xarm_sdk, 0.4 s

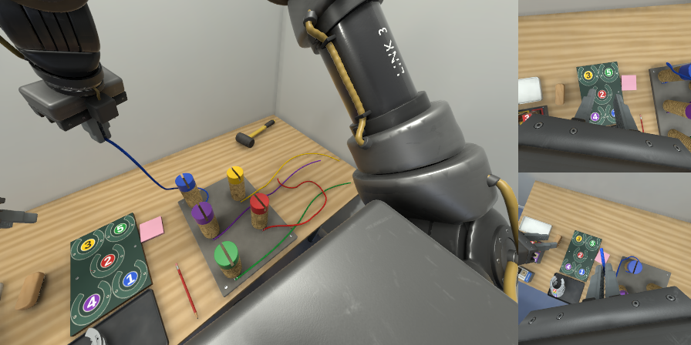R 533 69 1221, 37 26 -89, 58 -82 0, 4. L 537 298 1088, 38 -13 -91, -31 -95 0, 33. Base. Camera 116 -42 1428, 56 -36 -74, -54 -84 0
right.set_servo_cartesian([533.4, 69.0, 1221.3, 179.8, -27.1, 35.3])
right.set_gripper_position(34)
left.set_servo_cartesian([537.0, 298.0, 1087.9, 179.9, -23.9, -18.0])
left.set_gripper_position(258)
base.move(0.0, 0.0, 0.0)

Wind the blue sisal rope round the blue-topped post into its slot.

right.set_servo_cartesian([479.0, -13.6, 1190.4, 180.2, -20.8, 30.7])
right.set_gripper_position(0)
left.set_servo_cartesian([541.2, 232.3, 1082.2, 179.8, -23.9, -27.8])
